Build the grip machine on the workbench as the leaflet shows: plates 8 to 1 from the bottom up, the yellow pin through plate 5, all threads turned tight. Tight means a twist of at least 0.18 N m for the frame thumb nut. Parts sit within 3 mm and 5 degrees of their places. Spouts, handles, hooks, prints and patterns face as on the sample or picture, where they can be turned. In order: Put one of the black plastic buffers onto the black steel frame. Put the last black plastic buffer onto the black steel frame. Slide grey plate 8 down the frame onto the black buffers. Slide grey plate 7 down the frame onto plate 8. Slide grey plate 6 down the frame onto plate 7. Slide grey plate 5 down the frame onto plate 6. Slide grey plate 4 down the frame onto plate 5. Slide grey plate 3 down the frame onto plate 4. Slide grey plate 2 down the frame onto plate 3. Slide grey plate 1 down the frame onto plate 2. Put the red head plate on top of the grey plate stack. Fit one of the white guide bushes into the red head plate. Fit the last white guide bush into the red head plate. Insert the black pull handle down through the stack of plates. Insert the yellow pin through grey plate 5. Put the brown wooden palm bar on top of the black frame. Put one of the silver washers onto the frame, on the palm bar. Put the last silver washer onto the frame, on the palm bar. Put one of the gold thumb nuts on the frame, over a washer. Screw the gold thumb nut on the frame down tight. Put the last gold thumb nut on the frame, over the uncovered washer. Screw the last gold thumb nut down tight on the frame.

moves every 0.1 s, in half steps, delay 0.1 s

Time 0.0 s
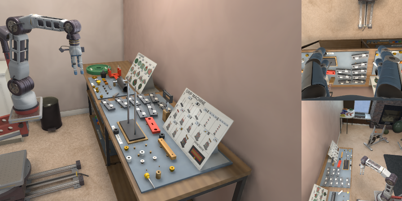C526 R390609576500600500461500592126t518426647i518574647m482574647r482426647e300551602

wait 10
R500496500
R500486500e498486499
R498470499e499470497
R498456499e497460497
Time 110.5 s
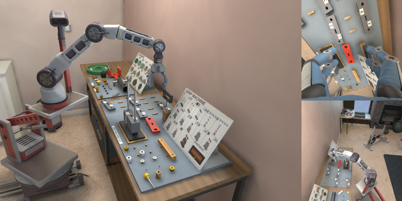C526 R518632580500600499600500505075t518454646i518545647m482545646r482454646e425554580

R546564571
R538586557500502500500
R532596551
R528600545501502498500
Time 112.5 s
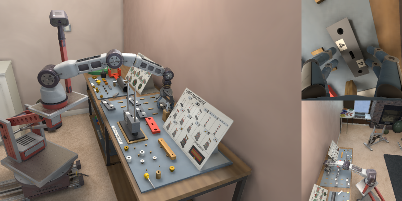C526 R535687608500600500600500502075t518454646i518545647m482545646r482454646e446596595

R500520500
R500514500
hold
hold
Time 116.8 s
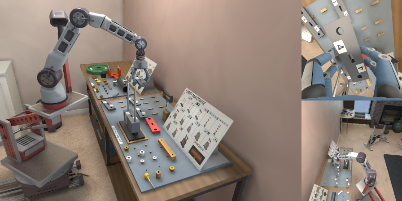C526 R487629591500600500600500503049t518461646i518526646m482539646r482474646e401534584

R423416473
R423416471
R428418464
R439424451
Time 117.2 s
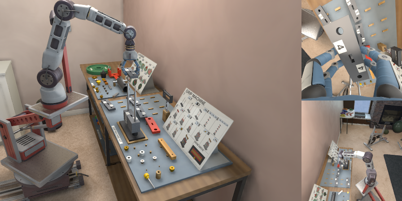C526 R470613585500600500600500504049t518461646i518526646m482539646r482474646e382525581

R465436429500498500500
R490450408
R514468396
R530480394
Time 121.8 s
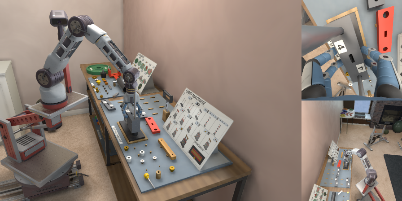C526 R478664535500600500600500508054t518459646i518529647m482542646r482472646e409542558

Rt500496500i500514500m500505500r500487500
Rt500499500i500510500m500501500
Rt500502500i500505500m500498500r500495500
Rt500503500m500497500
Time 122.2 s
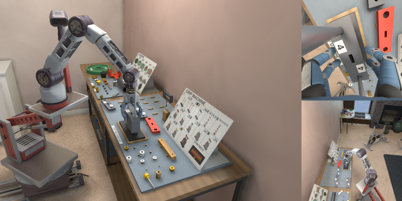C526 R478664535500600500600500508071t518454646i518541647m482546646r482460646e409542558

Rt500503500m500497500
Rm500497500
hold
R500488500
R500468500
R516450508
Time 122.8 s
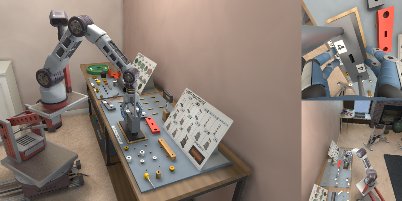C526 R478664535500600500600500508069t518457646i518542647m482542646r482458646e409542558

R546442520
R569448537500498500500t500497500i500504500m500503500r500496500
R577464555500496500500
R561488577500492500500m500503500
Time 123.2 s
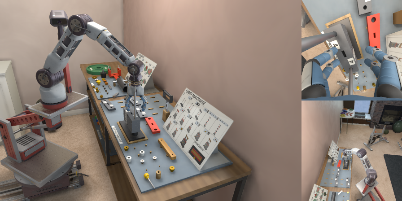C526 R486652538500600500600500508069t518457646i518542647m482542646r482458646e409541561

R532510596500490500500
R502522608500488500500
R484524609499490502500
R470522606501492503500
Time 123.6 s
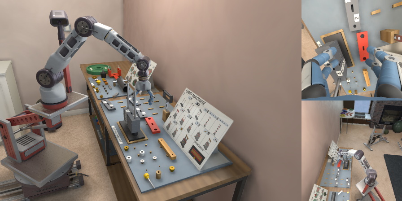C526 R494653557499600500599501515075t518455646i518546647m482545646r482455646e413543569

R461524603502494501500
R450524598500494500500
R442524596500496500500
R435524591
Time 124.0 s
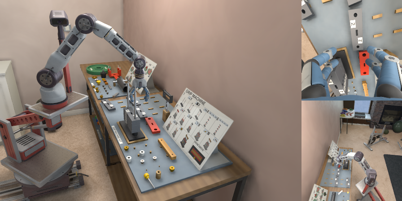C526 R486658579499600499598501520075t518455646i518546647m482545646r482455646e410540580

R427522584
R421522577501500498500
R415522570
R409522564501502498500
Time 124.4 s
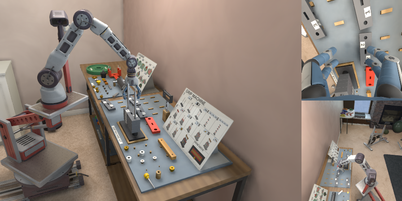C526 R471663597499600499598501521075t518455646i518546647m482545646r482455646e403536588

R404524555502504501500
R399522547502504501500
R396520537502504501500
R393520528500506500500
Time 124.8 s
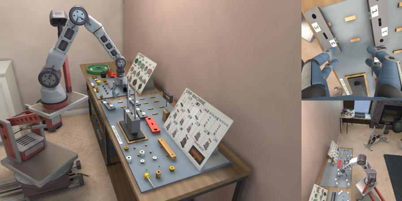C526 R451668609500600500598500519075t518455646i518546647m482545646r482455646e395531594

R395522518500506500500
R415526510
R447536503501502503500
R476534501
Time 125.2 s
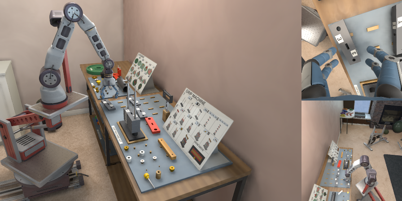C526 R430673613501600499599499516075t518455646i518546647m482545646r482455646e387528596

hold
hold
R500500500
hold
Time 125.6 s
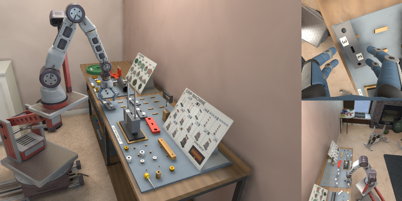C526 R427677614500600500599500515075t518455646i518546647m482545646r482455646e389529598

R500508500
R502520501
R504534501
R504544501
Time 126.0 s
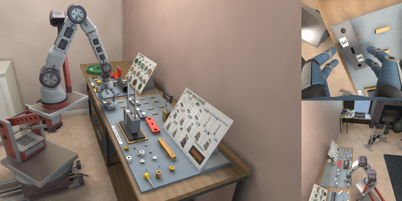C526 R427680614500600500599500515075t518455646i518546647m482545646r482455646e391530599

R502542501
R502534501
R502526501
R500524500
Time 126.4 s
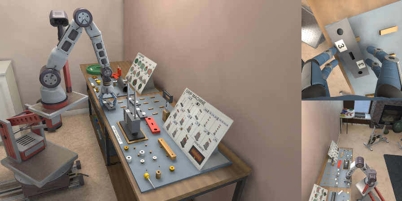C526 R428688614500600500599500515075t518455646i518546647m482545646r482455646e399536602

R500518500
hold
R500502500
Rt500502500i500498500m500498500r500502500
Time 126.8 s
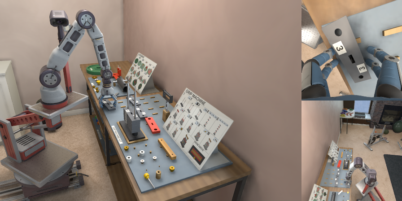C526 R428691614500600500599500515075t518455646i518546647m482545646r482455646e402538604

Rt500505500i500495500m500495500r500505500
Rt500505500
Rt500505500i500495500m500499500r500505500
Rt500499500i500495500r500505500
Rt500499500i500495500r500505500
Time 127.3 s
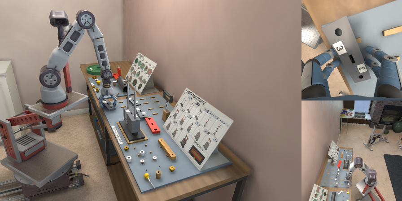C526 R428691614500600500599500515067t518458647i518541647m482543647r482459646e402538604

Ri500495500r500505500
Ri500495500r500505500
Ri500495500r500505500
Ri500495500r500505500
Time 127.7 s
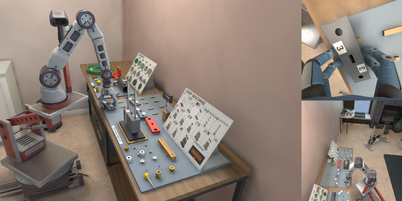C526 R428691614500600500599500515063t518457647i518536647m482544646r482465646e402538603

Ri500495500r500505500
Ri500495500r500505500
Ri500495500r500505500
Ri500495500r500505500
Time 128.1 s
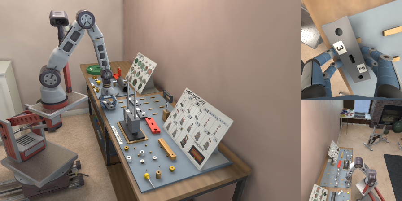C526 R428691614500600500599500515057t518457647i518530647m482544646r482470647e402538603

Ri500499500r500505500
Rt500505500i500493499m500493500r500507499
Rt500517498i500478493m500476497r500521493
Rt500527494i500464484m500462490r500534484
Rt500529492i500461481m500458487r500538481
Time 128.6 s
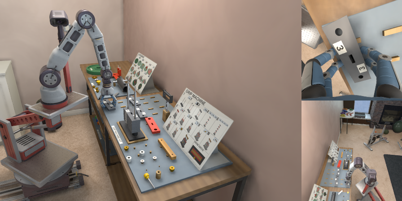C526 R428691614500600500599500515052t518460647i518528647m482542647r482474647e402538603

Rt500528493m500460488
Rt500527493
hold
hold
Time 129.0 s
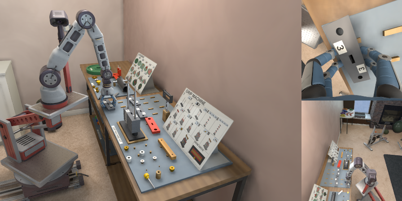C526 R428691614500600500599500515049t518462646i518527646m482540646r482475646e403538604

R500478500
R500456500
R503432499
R505412493
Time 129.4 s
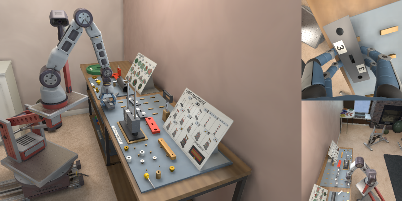C526 R428686614500600500599500515049t518462646i518527646m482540646r482475646e399536602

R514400480501502498500
R522398465
R530400456500502500500
R531398452
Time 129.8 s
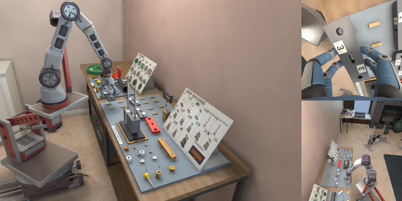C526 R431667609500600500599500514049t518462646i518527646m482540646r482475646e384526593

R534396449500502500500
R533396448
R532398450498502499500
R532398450498502499500
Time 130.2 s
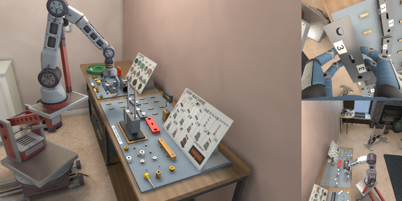C526 R438646598500600501599500513049t518462646i518527646m482540646r482475646e370521585

R534398451
R534398449500502500500
R532398450
R533398448500502500500
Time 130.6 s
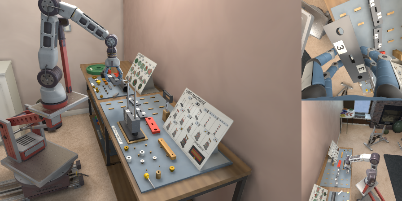C526 R444626587500600500599500511049t518462646i518527646m482540646r482475646e362519581

R535400447498504499500
R537406443
R544424431
R553446417500502500500
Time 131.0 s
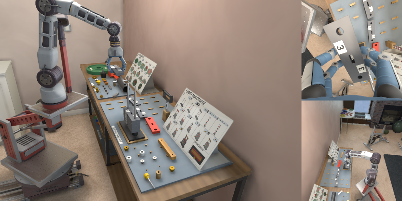C526 R451607576500600500600500510049t518462646i518527646m482540646r482475646e360519579

R558466409
R559478407500502500500
R560488405498502499500
R562494406498502499500
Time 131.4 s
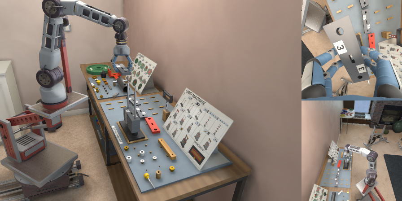C526 R464601557500600501600500508049t518462646i518527646m482540646r482475646e371521575

R559494407498502499500
R555498412500502500500
R539510436500502500500
R524520464
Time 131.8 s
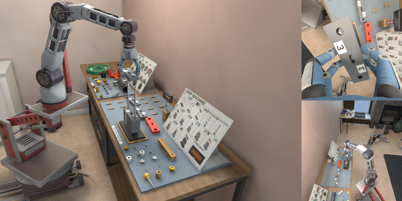C526 R475602538500600501600500507049t518462646i518527646m482540646r482475646e385526567

R509514488
hold
hold
hold
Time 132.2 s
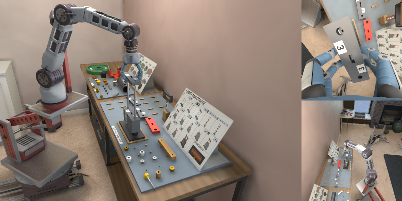C526 R478606535500600500600500506049t518462646i518527646m482540646r482475646e389529564

R500502500
R500512500500498500500
R500524500
R500530500
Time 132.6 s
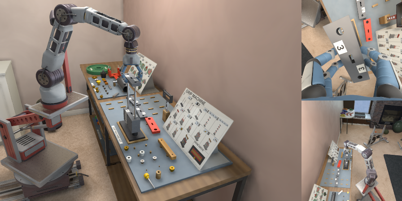C526 R478608535500600500600500507049t518462646i518527646m482540646r482475646e390529564

R500536500
R500536500
R497536501
R497536501
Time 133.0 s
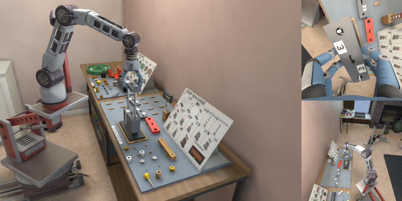C526 R478617535500600500600500507049t518462646i518527646m482540646r482475646e391530564

R500542500
R500550500
R500562500
R500574500
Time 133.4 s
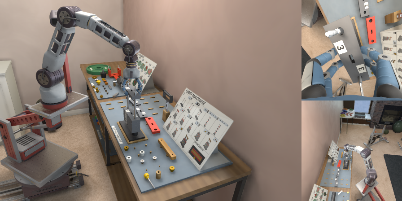C526 R478628535500600500600500507049t518462646i518527646m482539646r482475646e394531563

R500580500
R500578500
R500578500
R500574500
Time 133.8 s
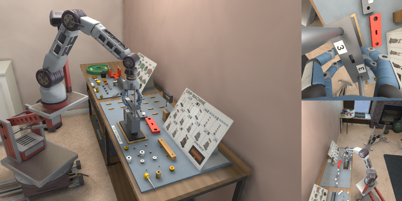C526 R478644535500600500600500507049t518462646i518527646m482539646r482475646e400535561

R498558499
R498540499
R500522500
R500512500
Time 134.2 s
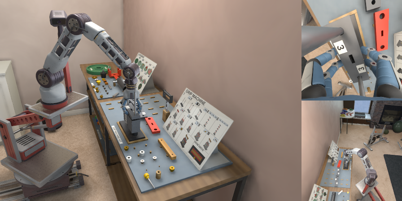C526 R478658535500600500600500507049t518462646i518527646m482539646r482474646e406540559

R500500500
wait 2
R499500502t500513498i500479494m500480497r500520494
Rt500499500i500499500m500499500r500501500
Ri500501500m500501500r500499500
hold
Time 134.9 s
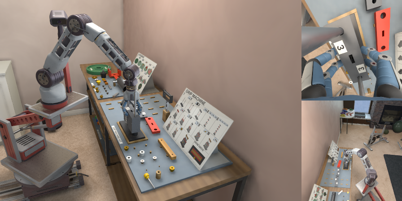C526 R478660535500600500600500507053t518460646i518529647m482541647r482472647e407540558

Rt500500499i500500499m500501500
Rt500499500r500500499
R500502500t500496500i500504500m500504500r500496500
Rt500494501i500510500m500506500r500489500
Rt500496500i500514500m500504500r500486500
Rt500499500i500510500m500501500r500489500
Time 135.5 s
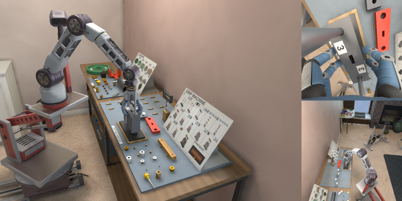C526 R478660535500600500600500507064t518455646i518535646m482546647r482466646e407541558

Rt500502500i500505500m500498500
Rt500503500
Rm500497500
Rm500497500
hold
R500488500
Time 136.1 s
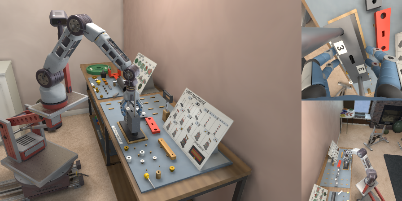C526 R478660535500600500600500507069t518457646i518542646m482544647r482458646e407541558

R500470500
R515452506
R542442518
R561446536t500497500i500504500m500503500r500496500
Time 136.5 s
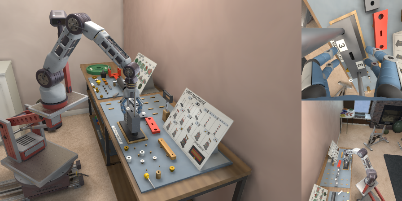C526 R479655535500600500600500507069t518458646i518542646m482543647r482458646e405539559

R568458556
R554474576500504500500
R526488595500506500500
R504498607500508500500
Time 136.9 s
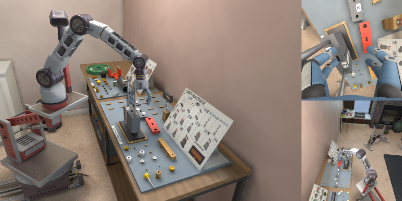C526 R491646546500600500600500506074t518455646i518545646m482545647r482455646e409541565

R496506612501508498500
R493520609501510498500
R494534600500510500500
R496556588500510500500
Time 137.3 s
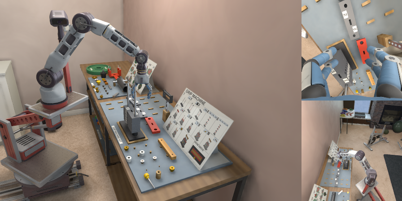C526 R492646566500600500600500501075t518455646i518546646m482545647r482454646e409539575

R497576574500508500500
R498590557502508501500
R498596544502508501500
R498586533
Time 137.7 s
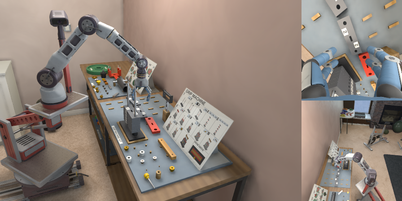C526 R491662585500600499600500494075t518455646i518546646m482545647r482454646e415544582

R499566519501502498500
R500542506501502498500
R499518502
hold
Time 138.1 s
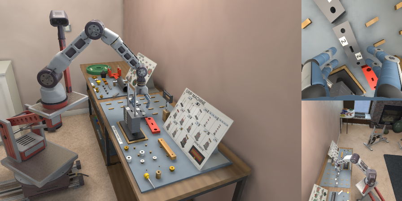C526 R491676589500600500600500491075t518455646i518546646m482545647r482454646e421550585

hold
hold
R499518497
R499536497
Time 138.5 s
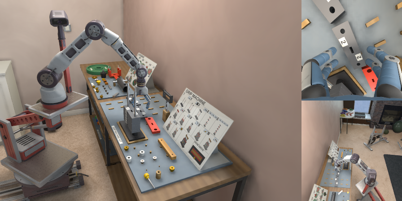C526 R491677590500600500600500491075t518455646i518546646m482545647r482454646e421550585

R499546497
R500542500498498499500
R500536500
R499526502
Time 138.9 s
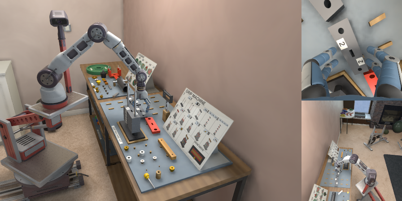C526 R490684589500600500600500491075t518455646i518546646m482545647r482454646e425555585

R500522500
R500518500
R501512498
hold
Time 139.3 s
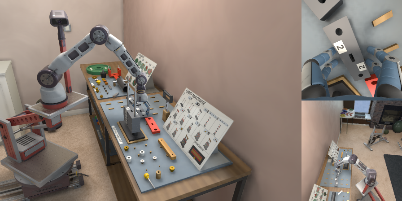C526 R491690589501600499600499491075t518455646i518546646m482545647r482454646e427557585

hold
Rt500502500i500498500r500502500
Rt500505500i500495500r500505500
Rt500505500
Rt500505500i500495500r500505500
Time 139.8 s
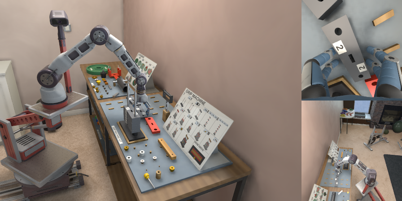C526 R491690589501600499600499491070t518458646i518543646m482545647r482457646e427558585

Rt500500501i500495500r500505500
Rt500499500i500495500r500505500
Ri500495500r500505500
Ri500495500r500505500
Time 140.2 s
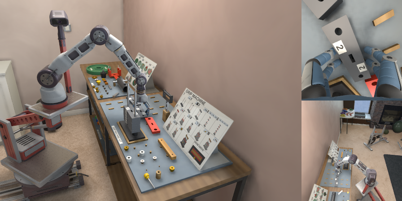C526 R491690589501600499600499492064t518458647i518538646m482546647r482462646e427558585

Ri500495500r500505500
Ri500495500r500505500
Ri500495500r500505500
Ri500495500r500505500
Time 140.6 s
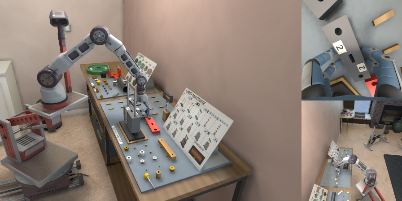C526 R491690589501600499600499492059t518457646i518532646m482546647r482468646e427558585

Ri500495500r500505500
Ri500495500r500505500
Ri500501500r500504500
Ri500501500r500501500
Rt500511499i500485496m500484499r500514496
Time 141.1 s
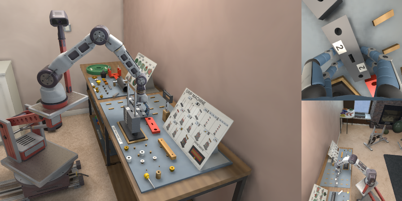C526 R491690589501600499600499491056t518457646i518529647m482546647r482473646e427558585

Rt500522496i500470489m500468494r500528489
Rt500530493i500460482m500457489r500538482
hold
Rm500460489
Ri500461482
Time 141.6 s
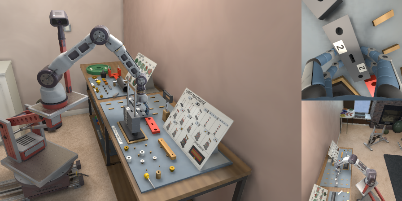C526 R491691589501600499600499492050t518462646i518528646m482541646r482476646e427558585

hold
R497496501
R497480501
R498458499
R501434498
